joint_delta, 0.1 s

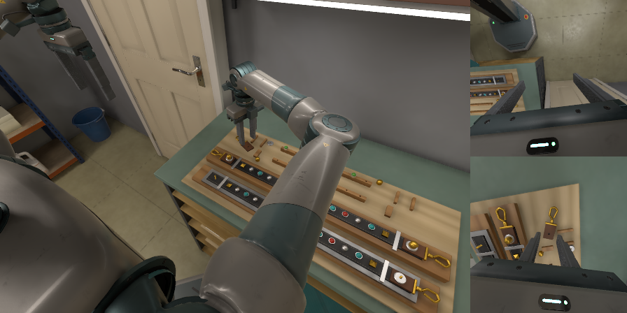R joints 81 7 -84 74 -99 92 -2, 661 41 60, -1 0 -100, 93 -37 0, 43. L joints 119 73 -84 124 -63 112 -123, 402 398 333, 0 0 -100, 0 100 0, 128. Torso joints 711. Base. Camera 118 -285 666, 54 39 -74, 51 -86 -8

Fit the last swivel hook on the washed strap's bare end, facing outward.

R497501499502496495505500 L500501500500500500499500 B500500500
